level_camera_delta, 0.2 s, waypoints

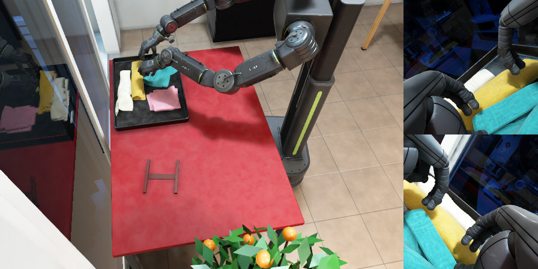R -259 1096 1260, -15 96 -24, -91 -23 -36, 23, tips 13 21 104, 20 57 105, 5 57 105, -9 34 56, -18 33 50. L -249 1099 1164, -16 97 18, 98 17 -4, 26, tips 13 -20 104, 20 -59 105, 6 -59 105, -8 -34 55, -18 -33 50. Base. Camera 1161, 1 81 59, 100 -1 0

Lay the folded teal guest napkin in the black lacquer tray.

R520470510502500494501t499500500i500501500m500501500r500500500l500500500 L520480500500500496500t500501500i500500500m500500500r500500499l500500500 B500500500
